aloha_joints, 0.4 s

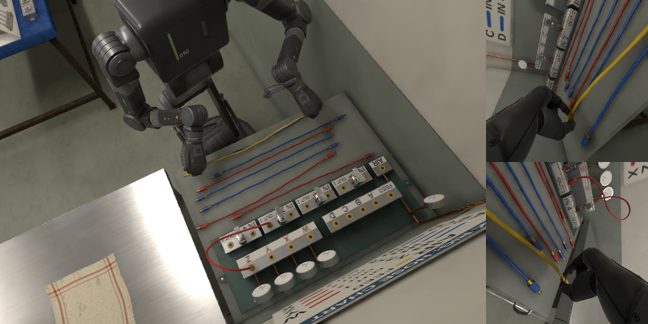R joints -7 11 -28 132 -42 -104 15, 296 -240 62, -11 -52 -85, 98 -22 1, 2, tips 14 35 124, 16 59 125, 6 45 63, -10 43 56, -22 42 51. L joints 14 46 -41 126 0 -84 23, 400 272 62, 15 50 -85, -96 30 0, 2, tips 16 -35 124, 16 -59 126, 7 -46 62, -10 -43 56, -22 -42 50. Torso joints 390. Base. Camera 748 -270 1076, -33 18 -93, 62 79 -7
[0.250, 0.800, -0.708, 2.199, 0.004, -1.462, 0.408, 0.02, 0.016, -0.035, 0.124, 0.016, -0.059, 0.126, 0.007, -0.046, 0.062, -0.010, -0.043, 0.056, -0.022, -0.042, 0.050, -0.129, 0.187, -0.495, 2.310, -0.733, -1.815, 0.267, 0.02, 0.014, 0.035, 0.124, 0.016, 0.059, 0.125, 0.006, 0.045, 0.063, -0.010, 0.043, 0.056, -0.022, 0.042, 0.051, 0.390, 0.000, 0.000, 0.000]

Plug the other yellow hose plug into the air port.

[0.237, 0.811, -0.655, 2.184, 0.040, -1.377, 0.456, 0.00, 0.017, -0.051, 0.119, 0.018, -0.043, 0.120, 0.007, -0.045, 0.063, -0.010, -0.043, 0.056, -0.021, -0.041, 0.051, -0.113, 0.170, -0.460, 2.316, -0.699, -1.776, 0.304, 0.00, 0.017, 0.051, 0.119, 0.018, 0.044, 0.119, 0.006, 0.045, 0.063, -0.010, 0.042, 0.056, -0.021, 0.042, 0.051, 0.390, 0.000, 0.000, 0.000]
